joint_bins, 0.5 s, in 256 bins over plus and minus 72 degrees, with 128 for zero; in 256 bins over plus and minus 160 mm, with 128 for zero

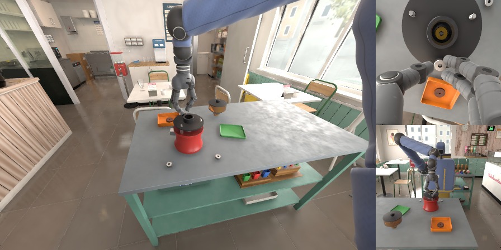R joints 137 21 -123 104 -66 38 60, 723 -65 1038, 0 0 -100, -32 95 0, 14, tips 0 -19 176, 15 18 178, -15 17 178. Torso joints 502. Camera 144 -15 1335, 82 -10 -57, -12 -99 0

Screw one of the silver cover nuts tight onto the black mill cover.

134 123 117 128 140 133 36 23 128 128 128 128 128 128 128 128 128 128
